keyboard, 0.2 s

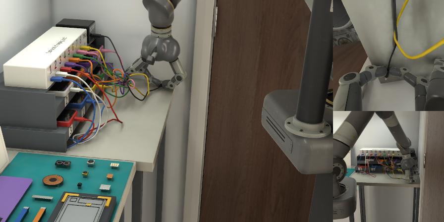R 6 557 1511, 3 98 21, -93 -5 35, 4, tips 0 -16 158, 30 120 162, 0 12 160, -30 120 161. Base. Camera 1415, 2 39 92, 100 -4 0

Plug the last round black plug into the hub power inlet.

> r2 s1 x4 middle 0 -2 -1 ring 0 -1 0
